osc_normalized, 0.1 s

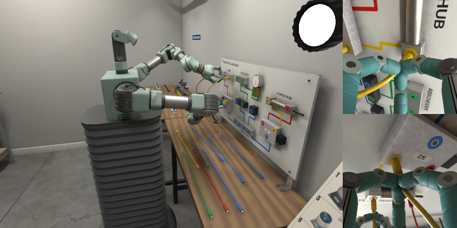R 618 75 226, 92 33 24, -33 94 -2, 0, tips 0 -9 135, 8 2 132, -7 2 132. L 620 89 373, 91 -2 -40, 36 48 80, 0, tips 0 8 134, 8 -3 131, -8 -3 132. Base. Camera 87 -1056 610, 16 92 -35, 98 -18 -4

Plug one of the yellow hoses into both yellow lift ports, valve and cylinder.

[0.028, 0.000, 0.005, 0.000, 0.000, 0.000, 0.68, 0.000, 0.000, 0.000, 0.000, 0.000, 0.000, 0.000, 0.000, 0.000, 0.027, 0.002, 0.002, 0.000, 0.000, 0.000, 0.72, 0.000, 0.000, 0.000, 0.000, 0.000, 0.000, 0.000, 0.000, 0.000, 0.000, 0.000, 0.000]
